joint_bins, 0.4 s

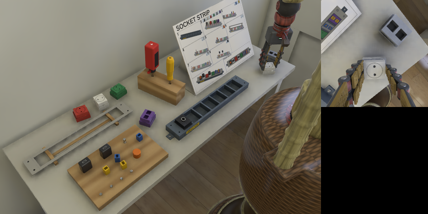R joints 31 30 32 98 -1 20 -7, 479 -267 46, 1 -1 -100, -39 -92 1, 47. Torso joints 254. Base. Camera -268 649 879, 62 -31 -72, -44 -90 0

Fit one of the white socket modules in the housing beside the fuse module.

118 107 128 145 127 132 153 74 128 128 128 128
